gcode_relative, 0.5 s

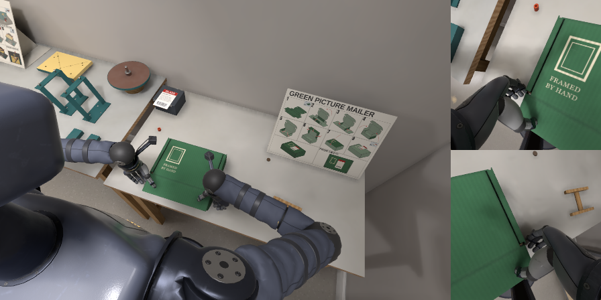R 340 -103 63, -25 50 -83, 46 -70 -55, 52, tips 15 12 125, 21 79 125, 4 78 125, -12 73 122, -28 76 109. L 333 136 62, -23 -50 -84, -43 -72 55, 59, tips 15 -10 124, 21 -84 125, 4 -83 125, -13 -84 122, -28 -87 109. Base. Camera 81 -221 885, 51 13 -85, 32 -95 4

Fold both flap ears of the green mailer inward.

T1 G91 G1 X0.0 Y0.0 Z0.0 A0.0 B0.0 C0.0 S50.5
T2 G91 G1 X0.1 Y-1.5 Z0.0 A0.0 B0.0 C0.0 S58.6
T2 M100 (index) -0.4 1.1 -0.1
